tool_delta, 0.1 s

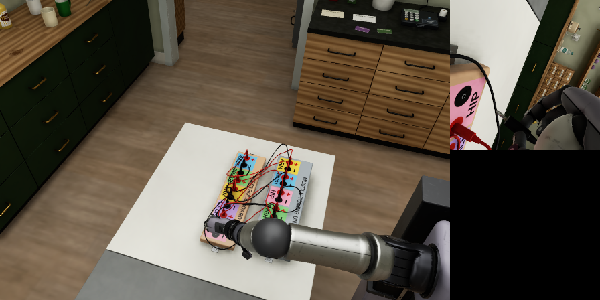R -23 1085 784, -3 54 84, -100 -1 -3, 0, tips 15 29 90, 16 47 91, 6 37 53, -8 36 47. Base. Camera 1185, 0 69 72, 100 -1 0

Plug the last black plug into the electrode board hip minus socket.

R508502506500499500499t503522485i506478481m500500500r500500500 B500500500
